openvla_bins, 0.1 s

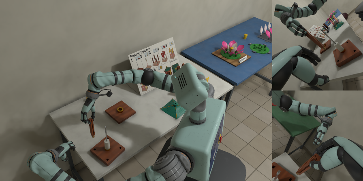R -223 148 1201, 10 84 52, -64 46 -61, 12, tips 11 27 105, 18 51 104, 3 51 104. L -312 299 1155, 12 51 85, -39 82 -43, 40, tips 13 -13 104, 18 -65 105, 4 -66 105. Base. Camera 1167, 2 -75 -66

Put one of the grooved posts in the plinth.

127 143 141 128 128 128 0 128 128 128 128 128 128 128 128 128 128 128 128 128 128 128 125 128 128 128 128 128 128 128 128 128 128 128 128
